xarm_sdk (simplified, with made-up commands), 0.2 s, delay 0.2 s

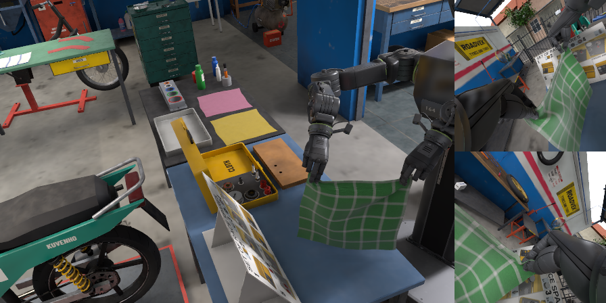R 696 -73 316, 31 0 -95, 72 65 24, 0, tips 9 34 105, 17 41 105, 3 43 107, -9 36 47, -18 35 43. L 533 88 309, 23 -16 -96, -97 -10 -21, 0, tips 12 -33 106, 15 -44 106, 7 -42 107, -8 -36 47, -18 -35 43. Base. Camera 1314 459 993, -45 -69 -57, -79 61 -12
right.set_servo_cartesian([696.0, -73.5, 316.5, 166.0, 11.9, 129.3])
right.set_gripper_position(0)
right.move_thumb(9.3, 34.1, 105.1)
right.move_index(17.1, 40.9, 105.1)
right.move_middle(2.9, 43.1, 106.6)
right.move_ring(-8.9, 36.1, 47.2)
right.move_little(-18.4, 34.8, 42.5)
left.set_servo_cartesian([532.5, 88.1, 308.7, -167.4, -10.0, -86.6])
left.set_gripper_position(0)
left.move_thumb(11.7, -33.5, 106.0)
left.move_index(14.9, -44.1, 105.9)
left.move_middle(6.7, -42.2, 106.6)
left.move_ring(-8.3, -35.8, 46.9)
left.move_little(-18.3, -34.9, 42.7)
base.move(0.0, 0.0, 0.0)

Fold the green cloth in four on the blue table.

right.set_servo_cartesian([731.7, -15.0, 302.4, 171.1, 18.2, 140.5])
right.move_thumb(15.0, 56.4, 95.9)
right.move_index(16.3, 29.5, 100.3)
right.move_middle(4.3, 31.5, 100.1)
right.move_ring(-9.1, 36.3, 47.2)
right.move_little(-17.8, 34.0, 43.1)
left.set_servo_cartesian([510.7, 67.1, 299.3, -175.7, -10.1, -75.3])
left.set_gripper_position(1)
left.move_thumb(15.3, -59.5, 96.0)
left.move_index(16.8, -29.8, 100.0)
left.move_middle(3.7, -30.6, 99.5)
left.move_ring(-8.8, -35.2, 47.4)
left.move_little(-18.0, -34.9, 42.7)
base.move(-0.1, 0.0, 0.0)
